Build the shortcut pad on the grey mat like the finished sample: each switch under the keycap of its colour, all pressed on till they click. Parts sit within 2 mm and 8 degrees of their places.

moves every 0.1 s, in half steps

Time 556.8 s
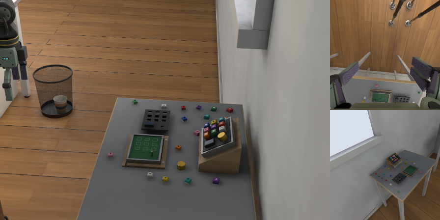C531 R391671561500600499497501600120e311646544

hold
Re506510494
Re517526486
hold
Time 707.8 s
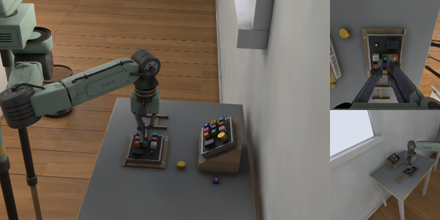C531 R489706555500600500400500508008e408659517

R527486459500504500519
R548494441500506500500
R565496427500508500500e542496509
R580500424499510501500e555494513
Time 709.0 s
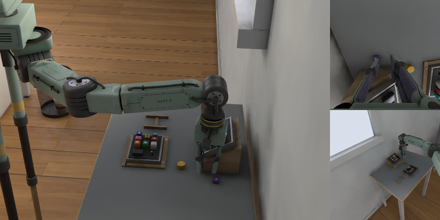C531 R537709519499600501404499526027e447659532

R552516490e554506540
R527510496497502497500
R510506499
hold
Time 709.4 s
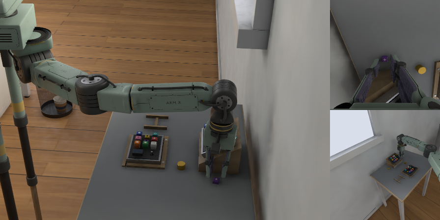C531 R542711519500600500404500528027e454661537

hold
hold
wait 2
R503516500500498500500
R503530500500496500500
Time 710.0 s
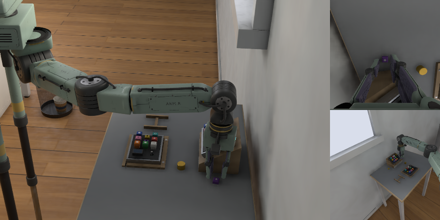C531 R542713519500600500404500527027e454661537

R501534501
R500522500
R500512500
R500506500
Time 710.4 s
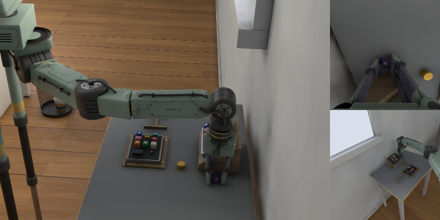C531 R542717519500600500403500526027e453664536

hold
hold
R500500500500500500484
hold
hold
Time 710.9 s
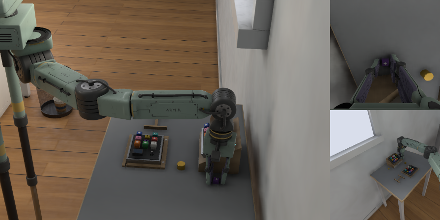C531 R542717519500600500403500526024e453664536

hold
hold
hold
R500500500500500500493
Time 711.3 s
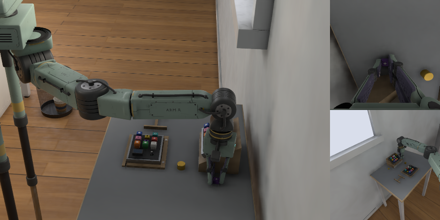C531 R542717519500600500403500526017e453664536

R500500500500500500504
R500496500
R500482500
R496466501
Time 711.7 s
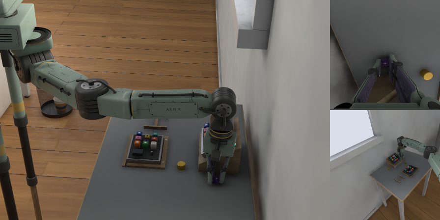C531 R542716519500600500403500526017e453664537

R479460507500498500500
R456464513500496500500
R431466527501494501500e425478450
R412466542501492501500
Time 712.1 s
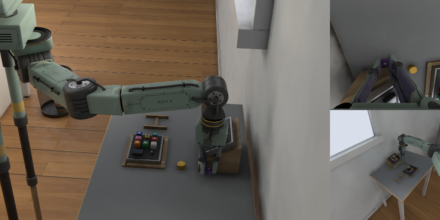C531 R534708522501600499403501524017e444660530

R402470555501490501500
R398478562503490503500
R402484566503492503500e417492467
R405488572503492503500e424492474
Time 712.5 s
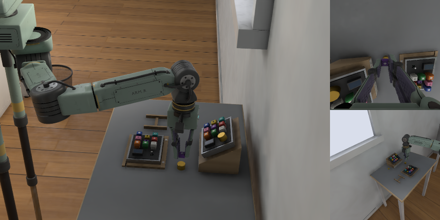C531 R514704533501600499402501517017e425658521

R408492577503490503500e432496480
R412498582503490503500e444498486
R420504582503492503500
R433506577501492501500
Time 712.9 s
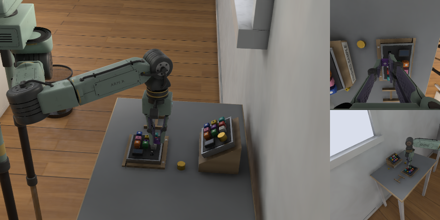C531 R496703549501600499401501511017e413657518

R453510566
R471510551501496501500
R489510528
R496508510501498501500e500498500
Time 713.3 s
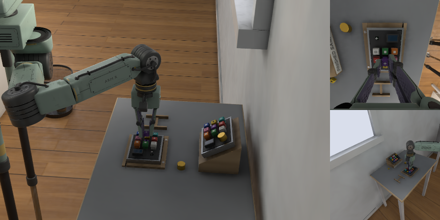C531 R489705560500600499400501508017e411658517

hold
hold
hold
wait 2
R500508500
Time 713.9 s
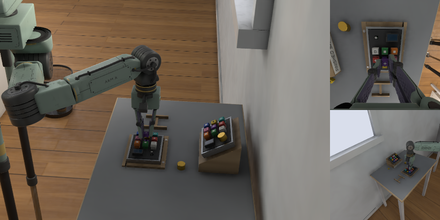C531 R489705560500600500400500508017e411658517

R500516500
R500518500
R501512499
hold
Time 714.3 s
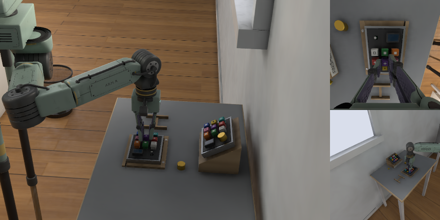C531 R489708560500600500400500508017e411659517

R500502500500500500510
R500500500500500500505
hold
hold
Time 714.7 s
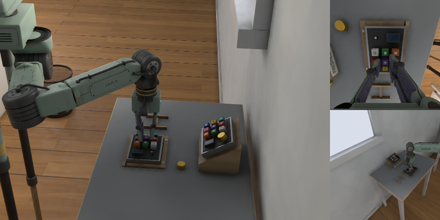C531 R490708560500600500400500508022e411660517

R499500501
R500496508
R500492514500500500487
R500492511
